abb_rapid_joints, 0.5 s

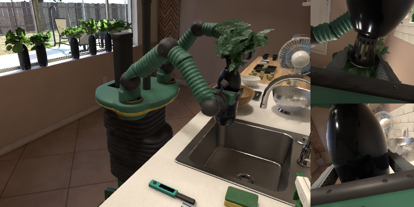R joints 8 45 -8 90 -96 -104 44, 539 -53 229, 0 100 0, 100 0 0, 102. L joints 6 32 14 80 84 86 68, 538 -89 387, -7 -100 0, 100 -7 0, 63. Torso joints 637. Base. Camera 785 -1121 588, -48 79 -39, 85 53 1
T_ROB_R: MoveAbsJ [7.8,44.7,-8.4,90.0,-95.8,-103.8,44.0], vmax, fine, tool0;
T_ROB_R: g_MoveTo 102.0;
T_ROB_L: MoveAbsJ [6.3,32.1,13.7,80.3,83.6,86.3,68.5], vmax, fine, tool0;
T_ROB_L: g_MoveTo 62.6;
Set_torso [636.7];
Set_base [0.0,0.0,0.0];

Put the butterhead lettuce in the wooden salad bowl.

T_ROB_R: MoveAbsJ [7.9,46.8,-8.4,90.2,-96.1,-103.6,41.7], vmax, fine, tool0;
T_ROB_R: g_MoveTo 92.5;
T_ROB_L: MoveAbsJ [4.0,29.9,15.1,67.4,83.2,84.2,83.4], vmax, fine, tool0;
T_ROB_L: g_MoveTo 56.9;
Set_base [0.0,0.1,0.0];
